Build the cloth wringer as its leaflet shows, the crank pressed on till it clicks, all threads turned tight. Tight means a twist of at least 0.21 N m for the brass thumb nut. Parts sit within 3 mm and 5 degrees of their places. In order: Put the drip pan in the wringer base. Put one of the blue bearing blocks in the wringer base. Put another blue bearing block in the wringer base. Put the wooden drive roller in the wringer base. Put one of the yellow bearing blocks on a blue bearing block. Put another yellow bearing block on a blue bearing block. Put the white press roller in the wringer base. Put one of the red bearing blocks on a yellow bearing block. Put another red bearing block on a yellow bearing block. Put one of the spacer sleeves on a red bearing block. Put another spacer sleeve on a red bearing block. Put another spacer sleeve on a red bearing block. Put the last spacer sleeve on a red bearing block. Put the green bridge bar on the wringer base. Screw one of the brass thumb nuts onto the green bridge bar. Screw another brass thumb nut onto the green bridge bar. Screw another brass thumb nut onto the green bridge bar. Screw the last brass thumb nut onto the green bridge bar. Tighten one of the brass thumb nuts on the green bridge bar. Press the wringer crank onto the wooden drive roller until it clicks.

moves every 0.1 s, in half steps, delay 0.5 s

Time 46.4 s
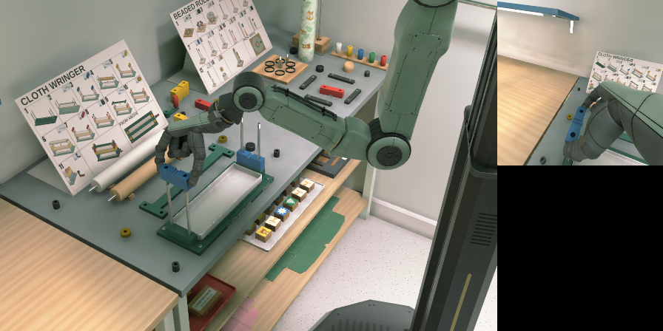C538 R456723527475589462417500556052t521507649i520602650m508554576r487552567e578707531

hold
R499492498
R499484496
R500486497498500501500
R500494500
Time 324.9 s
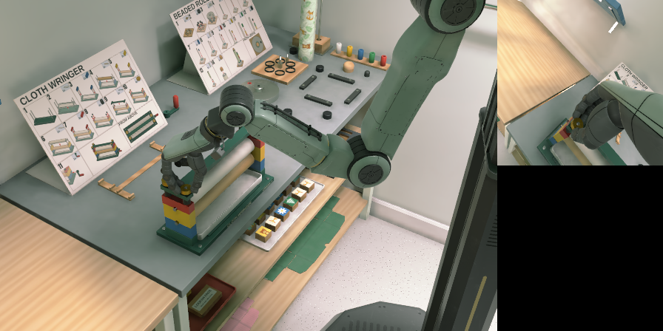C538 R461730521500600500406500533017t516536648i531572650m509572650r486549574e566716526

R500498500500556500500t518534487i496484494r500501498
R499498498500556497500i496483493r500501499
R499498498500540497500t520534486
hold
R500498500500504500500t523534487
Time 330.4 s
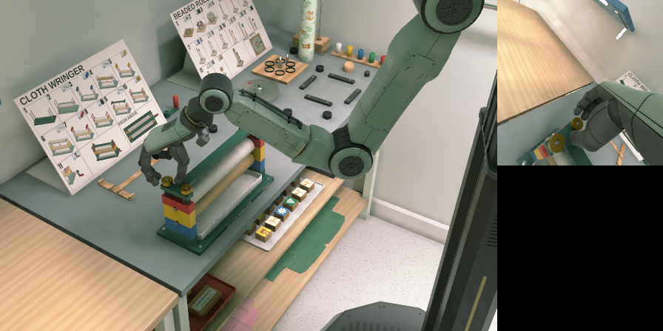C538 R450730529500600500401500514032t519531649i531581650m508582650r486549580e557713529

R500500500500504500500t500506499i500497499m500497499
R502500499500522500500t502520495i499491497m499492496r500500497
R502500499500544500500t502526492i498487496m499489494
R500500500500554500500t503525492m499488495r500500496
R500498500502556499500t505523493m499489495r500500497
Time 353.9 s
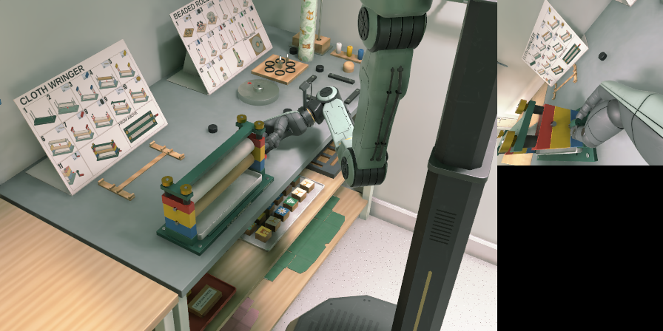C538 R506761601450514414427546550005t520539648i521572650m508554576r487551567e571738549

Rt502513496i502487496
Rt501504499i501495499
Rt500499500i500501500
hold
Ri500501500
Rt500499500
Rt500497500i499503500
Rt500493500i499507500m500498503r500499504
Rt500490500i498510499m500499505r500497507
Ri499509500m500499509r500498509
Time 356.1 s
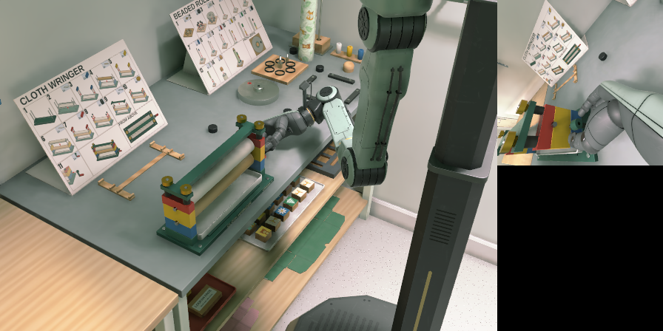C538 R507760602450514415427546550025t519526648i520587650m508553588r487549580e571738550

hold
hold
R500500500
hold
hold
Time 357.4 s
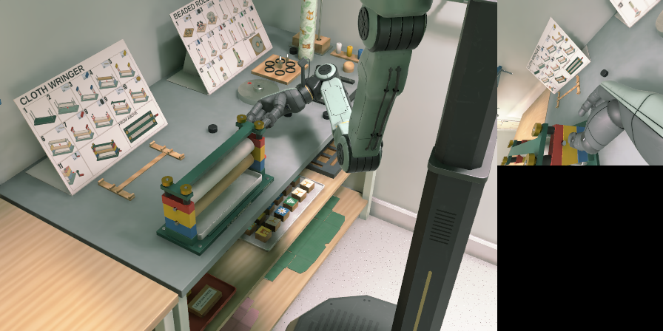C538 R505748613450514414427546550025t519526648i520587650m508552589r487549580e570736561

done
